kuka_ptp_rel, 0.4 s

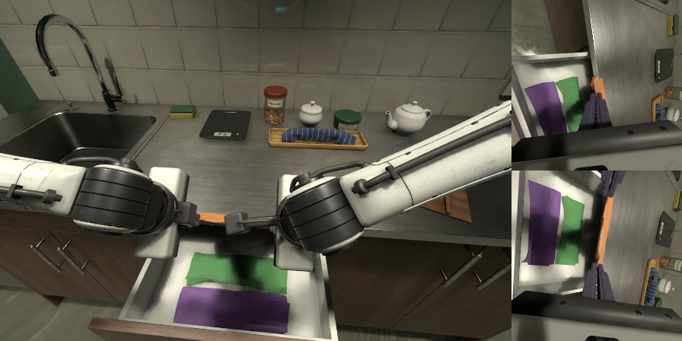R joints 119 14 -121 124 63 -60 28, 448 -10 967, 55 13 -82, 83 0 55, 3. L joints 105 47 -111 136 56 -77 5, 447 167 967, 55 0 -83, 83 0 55, 3. Torso joints 380. Base. Head 5 40. Camera 154 7 1359, 76 7 -64, 9 -100 0

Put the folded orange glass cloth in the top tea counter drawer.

R: PTP_REL {A1 -4.38, A2 -5.36, A3 -3.50, A4 -4.05, A5 -3.08, A6 -1.26, A7 3.62}
R: GRIP(4.6)
L: PTP_REL {A1 -5.42, A2 -1.56, A3 -3.16, A4 -2.70, A5 -7.07, A6 2.39, A7 1.94}
L: GRIP(4.4)
SET_torso({t1 0.8})
